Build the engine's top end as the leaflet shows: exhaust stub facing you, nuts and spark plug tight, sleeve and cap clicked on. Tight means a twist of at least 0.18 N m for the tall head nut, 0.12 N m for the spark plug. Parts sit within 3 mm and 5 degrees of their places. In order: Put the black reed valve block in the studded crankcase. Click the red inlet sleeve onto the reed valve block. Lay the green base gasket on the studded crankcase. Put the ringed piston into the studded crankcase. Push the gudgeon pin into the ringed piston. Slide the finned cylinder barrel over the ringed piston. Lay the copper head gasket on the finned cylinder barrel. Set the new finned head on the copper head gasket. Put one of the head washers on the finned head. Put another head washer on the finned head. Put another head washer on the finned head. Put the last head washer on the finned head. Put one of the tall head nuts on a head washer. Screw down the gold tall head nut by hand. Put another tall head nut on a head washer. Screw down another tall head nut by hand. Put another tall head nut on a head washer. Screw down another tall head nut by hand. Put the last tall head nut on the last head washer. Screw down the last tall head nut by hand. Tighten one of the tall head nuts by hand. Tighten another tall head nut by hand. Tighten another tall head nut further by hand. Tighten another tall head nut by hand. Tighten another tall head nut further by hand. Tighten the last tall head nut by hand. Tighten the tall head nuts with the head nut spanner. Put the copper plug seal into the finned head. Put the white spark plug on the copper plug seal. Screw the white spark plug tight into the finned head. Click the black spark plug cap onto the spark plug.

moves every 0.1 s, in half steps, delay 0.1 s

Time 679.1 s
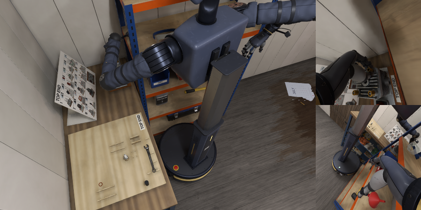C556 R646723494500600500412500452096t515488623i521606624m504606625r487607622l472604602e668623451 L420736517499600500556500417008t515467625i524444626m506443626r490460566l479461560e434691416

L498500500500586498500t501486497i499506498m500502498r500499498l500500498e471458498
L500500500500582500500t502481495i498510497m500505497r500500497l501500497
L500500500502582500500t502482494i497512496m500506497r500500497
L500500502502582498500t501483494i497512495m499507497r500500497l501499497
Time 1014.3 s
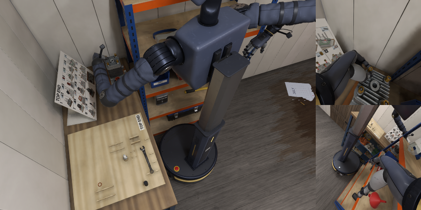C556 R647723491500600500412500452096t515488623i521606624m504606625r487607622l472604602e669623449 L404738511537567564587501450001t515465624i516442626m507457566r490459558l479459553e438695394

Lm500499498r499499498l500499498
hold
Lt502480493i504520492m500499500r500499500l501500500
Lt504467484i507532483m500500501
Lt505461478i507538476l500500501
Lm500500499
Lt505461478i508538476r499499499l500500499
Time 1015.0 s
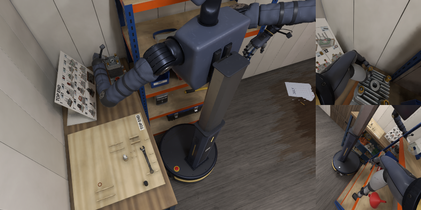C556 R647723491500600500412500452096t515488623i521606624m504606625r487607622l472604602e669623449 L404738511537567564587501450000t515463624i516442625m507456564r491458557l478459552e438695394

hold
hold
L500500500500508500500
L498500500500514500500
L498500500500516498500
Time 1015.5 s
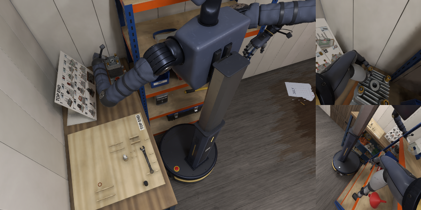C556 R647723491500600500412500452096t515488623i521606624m504606625r487607622l472604602e669623449 L404738511538567564585501448000t515463624i516442625m507455563r490457556l477459551e437694394

L498500500500516500500e484480510
L498498500500510500500
L500498500500504500500
hold
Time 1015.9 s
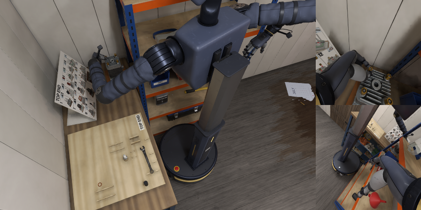C556 R647723491500600500412500452096t515488623i521606624m504606625r487607622l472604602e669623449 L404738511544567560580501440000t516464624i516443625m507455563r490457556l477459551e434690395

hold
hold
hold
L500500500500508500500
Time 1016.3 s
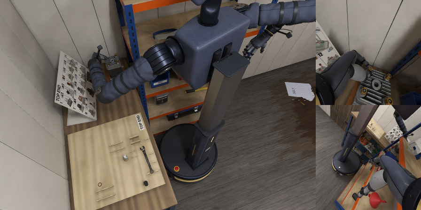C556 R647723491500600500412500452096t515488623i521606624m504606625r487607622l472604602e669623449 L404738511544567560580501440000t516464624i517443625m508455563r490457556l477459551e434691396

L499500502500514500500
R502500500 L499500504500516500500
L501498504500516500500
L501498504500510500500
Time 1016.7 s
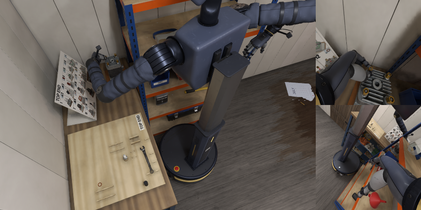C556 R647723491500600500412500452096t515488623i521606624m504606625r487607622l472604602e669623449 L404738511549567556575501434000t517463624i517442625m508455563r490457556l477459551e434691398

hold
L503500503500502500500t504463479
hold
hold
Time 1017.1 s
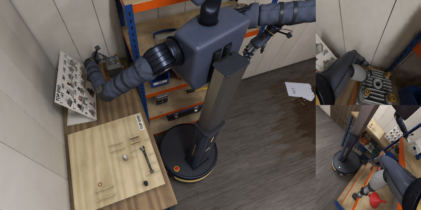C556 R647723491500600500412500452096t515488623i521606624m504606625r487607622l472604602e669623449 L404738511551567554572501430000t517462624i516443625m507455563r490457556l477459551e434691399

L500500502500508500500
L501500504500514500500
L501500504500516500500
L501500504500516498500
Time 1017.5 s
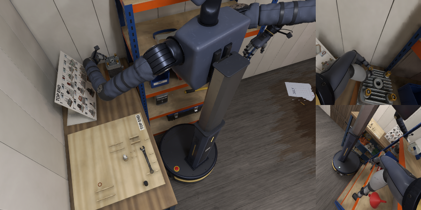C556 R647723491500600500412500452096t515488623i521606624m504606625r487607622l472604602e669623449 L404738511554567551568501427000t518463624i516443625m507455563r490457556l477459551e434692401

hold
R500500502 L503498503500504500500
L507500505t501462478i507534478m499500499
hold
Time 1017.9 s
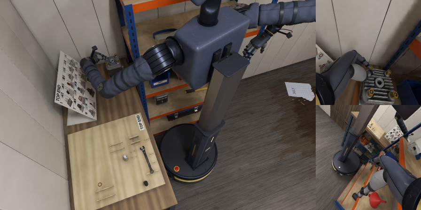C556 R647723491500600500412500452096t515488623i521606624m504606625r487607622l472604602e669623449 L403738511557567547563501423000t520462624i517446624m508455564r490457556l477459551e434692404

L508502506
L503500503500500500500t505467481i507535478
Lt507469482
hold
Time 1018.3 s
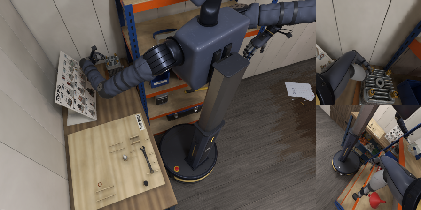C556 R647723491500600500412500452096t515488623i521606624m504606625r487607622l472604602e669623449 L403737510557567548563501423000t513456621i517447624m507455563r490457556l477459551e434691404

Lt508471483i507532479l501499500
hold
Lt508479489i505525485m500500502r500501501l501500501
Lt507503500i501504497m500503504r500502503l501502504
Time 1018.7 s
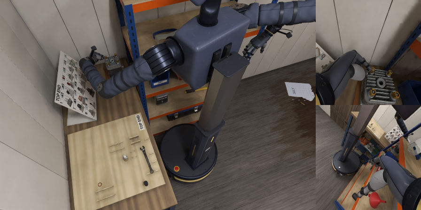C556 R647723491500600500412500452096t515488623i521606624m504606625r487607622l472604602e669623449 L402737510557567548564501423000t509450619i517450624m507455563r490457556l478458551e434691404

Lt507524506i498483502m500501509r500503506l500501505
Lt507526506i497478504m500501506r500502508l501502507
hold
Lt502511502i499492501m500500502r500499503
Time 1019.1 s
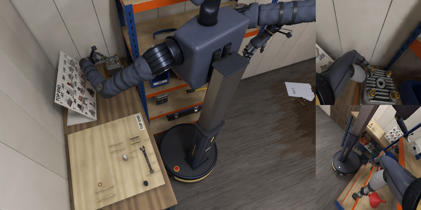C556 R647723491500600500412500453096t515488623i521606624m504606625r487607622l472604602e669623449 L403737510557567548563501422004t513466623i516438624m507457570r490460562l478460556e434691404

Lt500503500r500500502l500500501
Lm500500502r500500501
L497500497m499500502
L499498496m499500502
